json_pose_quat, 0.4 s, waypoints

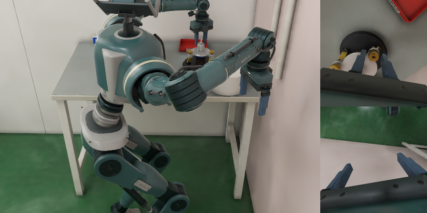R 331 -374 316, 0 0 -100, 0 100 0, 110. L 496 447 125, -1 1 -100, 99 11 0, 36. Base. Camera -214 -1224 977, 23 79 -57, 96 -29 -2
{"right": {"position": [0.331, -0.374, 0.316], "rotation": [0.000, 0.000, 1.000, 0.000], "gripper": 0.110}, "left": {"position": [0.496, 0.447, 0.125], "rotation": [0.005, -0.667, -0.745, -0.002], "gripper": 0.036}, "base": [0.000, 0.000, 0.000]}

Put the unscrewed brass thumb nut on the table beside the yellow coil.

{"left": {"rotation": [0.007, -0.914, -0.405, -0.001], "gripper": 0.014}}
